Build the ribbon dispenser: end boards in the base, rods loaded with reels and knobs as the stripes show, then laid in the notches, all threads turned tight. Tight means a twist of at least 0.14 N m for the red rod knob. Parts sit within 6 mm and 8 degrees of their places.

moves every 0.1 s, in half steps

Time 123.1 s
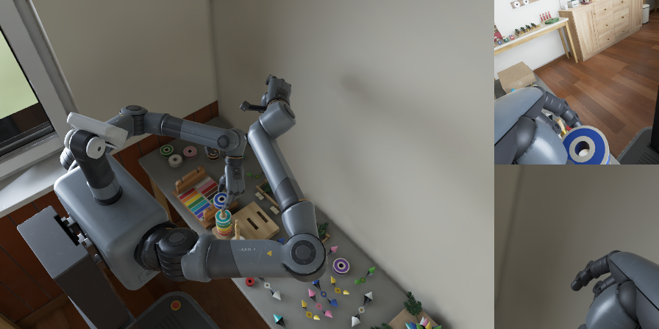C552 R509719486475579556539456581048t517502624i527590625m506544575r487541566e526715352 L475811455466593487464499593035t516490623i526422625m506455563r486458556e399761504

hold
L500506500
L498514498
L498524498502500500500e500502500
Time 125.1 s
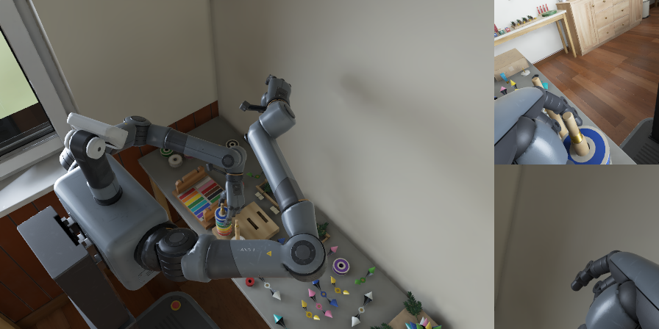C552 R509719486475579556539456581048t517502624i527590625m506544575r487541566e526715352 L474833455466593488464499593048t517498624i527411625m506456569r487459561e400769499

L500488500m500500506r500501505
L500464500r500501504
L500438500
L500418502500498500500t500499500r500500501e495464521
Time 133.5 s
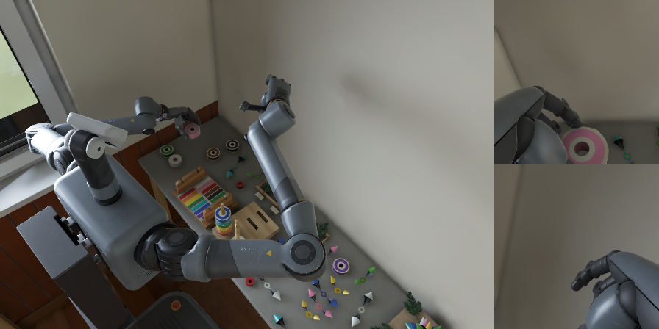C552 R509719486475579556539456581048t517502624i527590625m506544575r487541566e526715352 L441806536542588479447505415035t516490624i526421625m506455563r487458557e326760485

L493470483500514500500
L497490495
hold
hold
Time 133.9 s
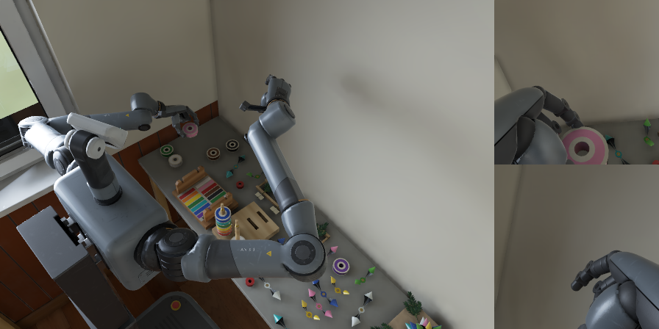C552 R509719486475579556539456581048t517502624i527590625m506544575r487541566e526715352 L440802534541588477442505419035t516490624i526421625m506455563r487458557e324754485

hold
hold
B500500495
B500500482
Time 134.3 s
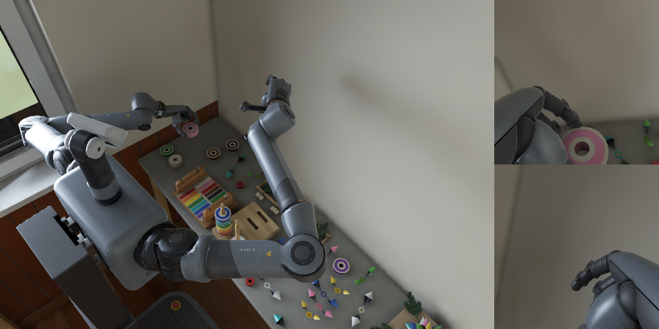C552 R510719485475579556540456580048t517502624i527590625m506544575r487541566e526715351 L441802533541588476442505419035t516490624i526421625m506455563r487458557e325754486

L502500500 B500500463
R505500497 L505500497 B500500446
R507500493 L507498495 B500500438
B500500440
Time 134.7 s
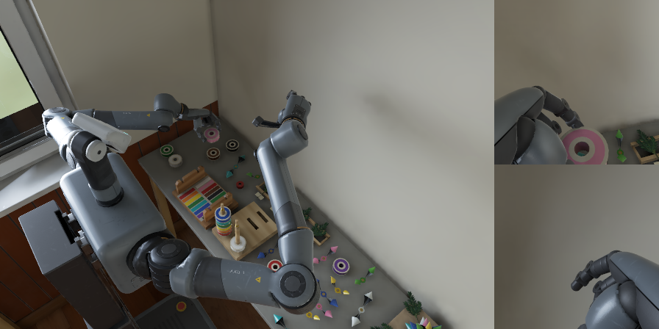C552 R525719466485579559552456573048t517502624i527590625m506544575r487541566e519715334 L465802525537588470429505429035t516490624i526421625m506455563r487458557e340754496

B500500449
B500500463
B500500482
R495500505 L495502505
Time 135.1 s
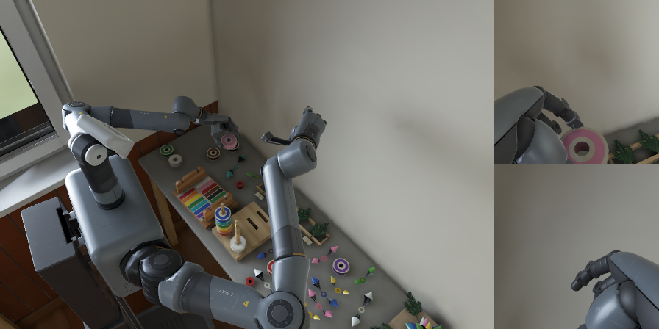C552 R532719453490579560559456567048t517502624i527590625m506544575r487541566e512715320 L478802518533588467423505437035t516490624i526421625m506455563r487458557e354754502

R497500506 L495500505
L498500502
hold
hold
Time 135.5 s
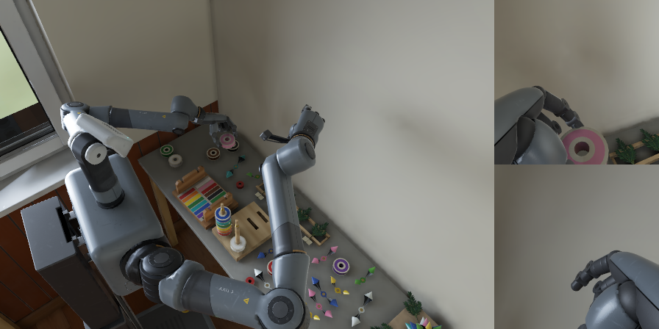C552 R531719455490579560559456568048t517502624i527590625m506544575r487541566e513715321 L477802519534588467423505436035t516490624i526421625m506455563r487458557e353754502

L502500486500508500500
L504500472500518500500
L508502461500528502500
L509502453500534502500
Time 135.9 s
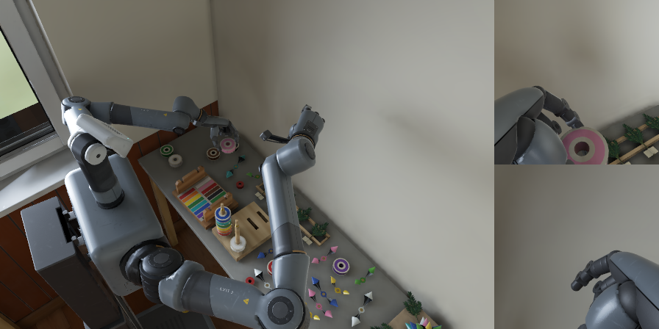C552 R531719455490579560559456568048t517502624i527590625m506544575r487541566e513715321 L478803512527589462414505449035t516490624i526421625m506455563r487458557e354750504

L510500449500536502500
L510500447500536500500
L510502449500536502500
L508502449498536502500
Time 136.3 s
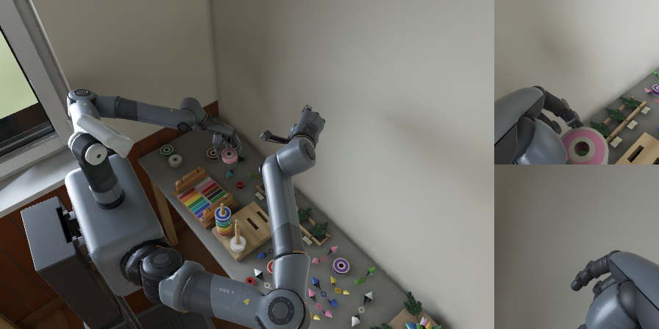C552 R532719454490579560559456568048t517502624i527590625m506544575r487541566e512715321 L479803500515589457403504474035t516490624i526421625m506455563r487458557e359746508

L510500449498536502500
L510502447500536502500
L510500447500538500500
L510500445500538500500
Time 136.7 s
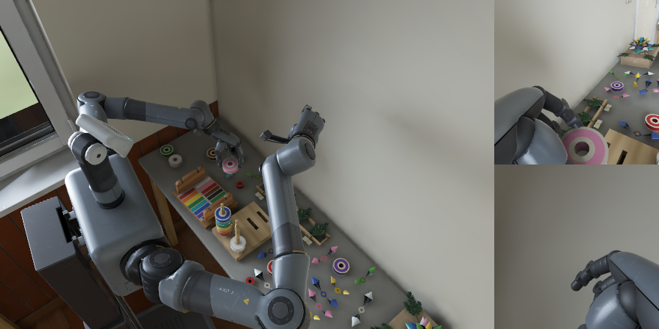C552 R532719454490579560559456568048t517502624i527590625m506544575r487541566e512715321 L481803490503589454400503499035t516490624i526421625m506455563r487458557e366751510

L510502445500538502500
L510502445500536502500
L510500447500536502500t505479497r500499499
L510500449500536502500
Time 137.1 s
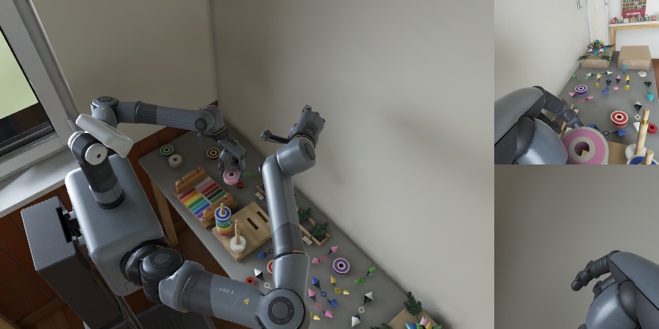C552 R532719454490579560559456568048t517502624i527590625m506544575r487541566e512715321 L482804476487589456405502531035t517490624i526421625m506455563r486458557e375757511

L510500447498536502500
L510502447498536502500
L510502445500536500500
L511502443500536500500
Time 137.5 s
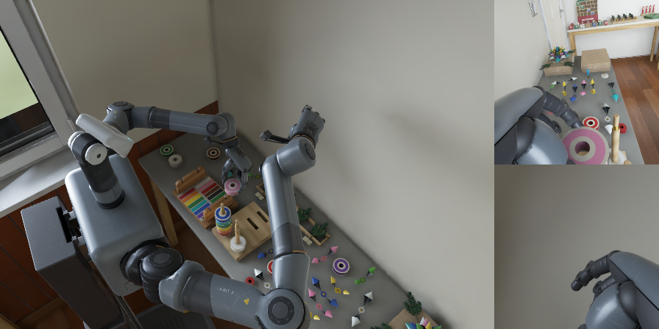C552 R532719454490579560559456568048t517502624i527590625m506544575r487541566e512715321 L484804464475588460417501556035t518490624i526421625m506455563r486457556e387763510

L511502443500536502500t502479498
L510502445500536502500
L508500445500536500500
L508500445500536500500
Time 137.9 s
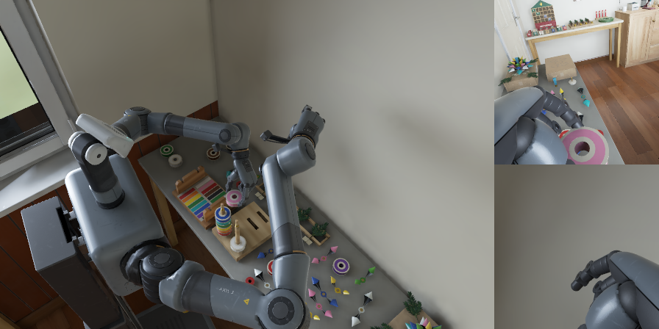C552 R532719454490579560559456568048t517502624i527590625m506544575r487541566e512715321 L486805454465588468433501574035t517490624i526421625m506455563r486457556e401767508

L508502445500536502500
L508502445500536502500
L510508449500532502500
L509516455500528500500
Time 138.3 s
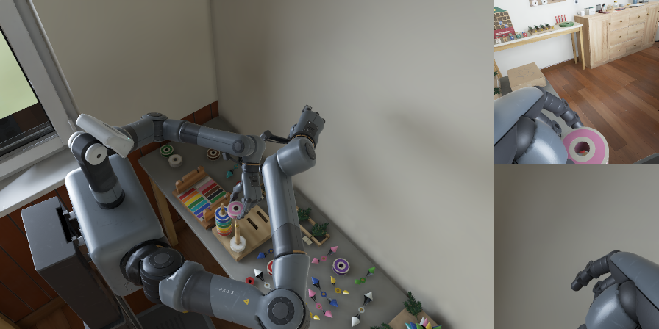C552 R532719454490579560559456568048t517502624i527590625m506544575r487541566e512715321 L487806441456587479458500591035t517490624i526421625m506455563r486457556e415769503

L505522468500522500500
L501524482500512500500
L501516492500504500500
hold
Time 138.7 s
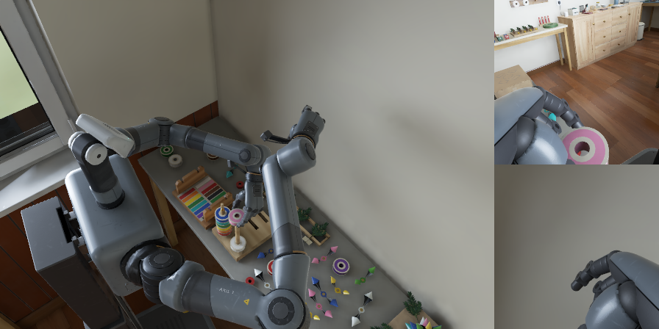C552 R532719454490579560559456568048t517502624i527590625m506544575r487541566e512715321 L488810437454587483466500594035t517490624i526421625m506455563r486457556e421771500

hold
hold
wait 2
L498500500
hold
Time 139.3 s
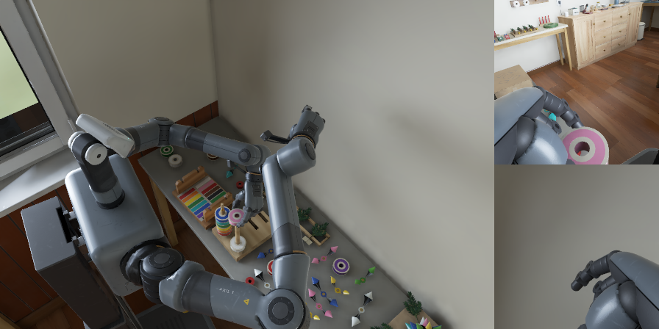C552 R532719454490579560559456568048t517502624i527590625m506544575r487541566e512715321 L488811438454587483465500594035t517490624i526421625m506455563r486457556e421771500

hold
hold
L498506500
L498516500
L498526500
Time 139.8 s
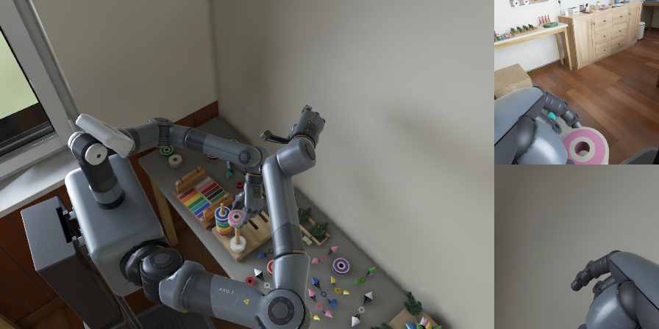C552 R532719454490579560559456568048t517502624i527590625m506544575r487541566e512715321 L487813437454587483465500594035t517490624i526421625m506455563r486457556e420772499

L500532500500502498500
L500538502
L498542502
L498550500
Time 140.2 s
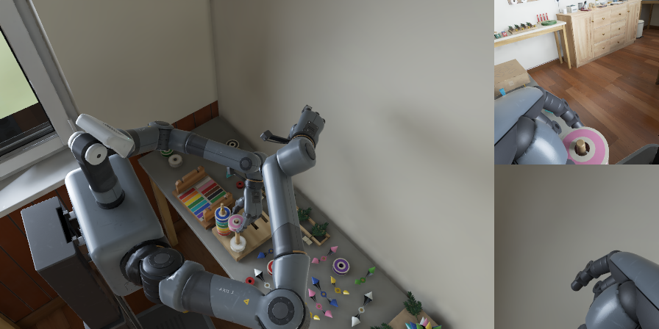C552 R532719454490579560559456568048t517502624i527590625m506544575r487541566e512715321 L487822438454587484466500594035t517490624i526421625m506455563r486457556e420774498

L500556498
L500564500t502479497
L500572500
L500574500e507514483
